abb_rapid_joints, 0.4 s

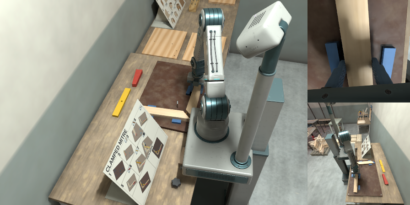R joints 79 42 5 126 -17 13 -142, 164 -384 48, -1 -1 -100, -99 12 0, 48. Torso joints 614. Base. Camera 95 906 1346, 17 -65 -74, -98 -20 -5
MoveAbsJ [78.9,41.6,4.9,125.5,-16.6,13.1,-141.9], vmax, fine, tool0;
g_MoveTo 48.2;
Set_torso [614.0];
Set_base [0.0,0.0,0.0];

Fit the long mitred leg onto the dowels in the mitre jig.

MoveAbsJ [78.2,41.5,4.7,125.9,-16.5,12.7,-141.5], vmax, fine, tool0;
g_MoveTo 38.1;
